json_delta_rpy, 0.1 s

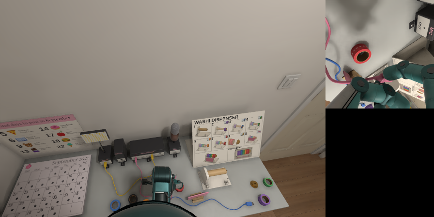R 353 -108 114, 36 -46 -81, 50 -64 59, 22, tips 0 30 107, 13 7 137, -12 7 138. Base. Camera 108 -15 913, 67 -12 -74, -18 -98 0

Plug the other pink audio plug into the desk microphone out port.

{"arm": {"position": {"x": 11.6, "y": -1.8, "z": -0.6}, "rotation": {"roll": 0.0, "pitch": 0.0, "yaw": 4.0}, "grip": 0.05}}
